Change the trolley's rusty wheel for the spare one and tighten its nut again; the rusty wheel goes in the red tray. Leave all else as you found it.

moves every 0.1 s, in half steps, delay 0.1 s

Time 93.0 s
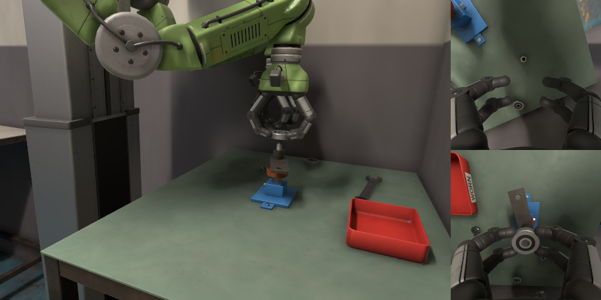C514 R529532408500600500406500534026t518478630i518520630m482521631r482478631e461492380 L534535459500600500450500587047t518532631i518469631m482469631r482531631e461489478

R485492477i500487494m500487494r500515493 L508472502500548500500
R478500463t500507496i500486493m500485493r500516492 L504486502502526500500
R471504450m500486493 L498494500
R467510442i500487494 L498496498500502500500
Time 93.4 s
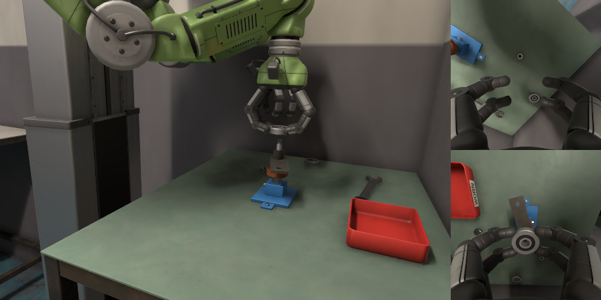C514 R526530402500600500406500534026t518478630i518520630m482521631r482478631e455490378 L536529460500600500486500599047t518532631i518469631m482469631r482531631e464487477

R463524438r500515493
R462536432
R456546425
R460550430
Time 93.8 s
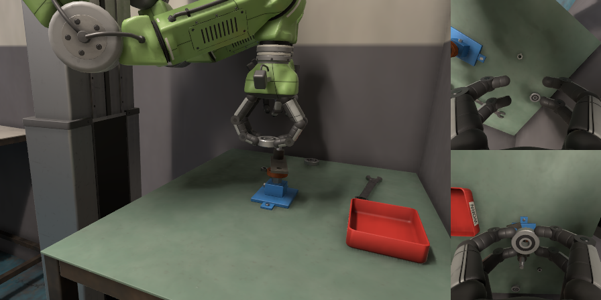C514 R520535390500600500406500534026t518478630i518520630m482521631r482478631e446491376 L536528460500600500487500599047t518532631i518469631m482469631r482531631e464487477

R467550442
R471558450
R471576448e480506507 Le510536497
R471584450
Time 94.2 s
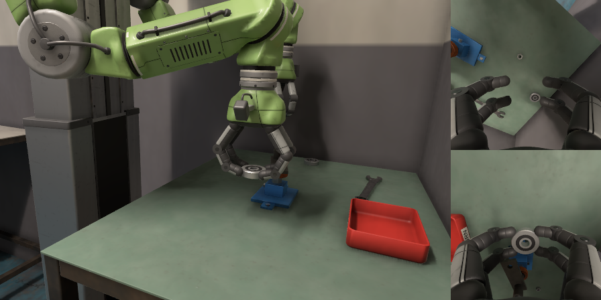C514 R512548376500600501406500534026t518478630i518520630m482521631r482478631e435494379 L536528460500600500486500599047t518532631i518469631m482469631r482531631e465490477

R474578459
R484562471
R493544486
R498526496
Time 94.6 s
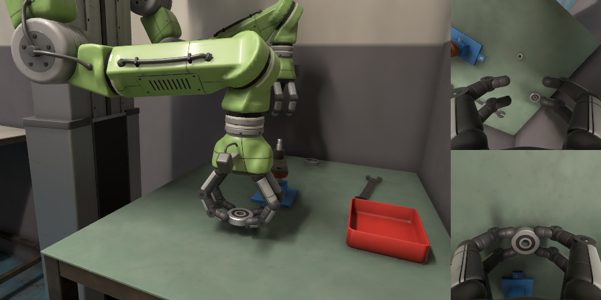C514 R507564368500600500406500535026t518478630i518520630m482521631r482478631e432497382 L536528460500600500486500599047t518532631i518469631m482469631r482531631e465491477

R500510500
hold
hold
Rt500506497
